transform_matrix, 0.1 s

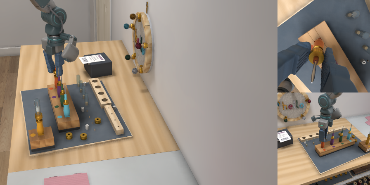R 449 346 132, 0 0 -100, 82 -57 0, 24. Base. Camera 625 -1000 822, 11 86 -51, 99 -10 4
matrix: 0.574 0.819 0.000 0.449 0.819 -0.574 0.000 0.346 0.000 0.000 -1.000 0.132; gripper: 0.024
base: 0.000 0.000 0.000

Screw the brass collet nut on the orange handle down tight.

matrix: 0.575 0.818 -0.001 0.449 0.818 -0.575 -0.001 0.346 -0.002 0.000 -1.000 0.131; gripper: 0.039
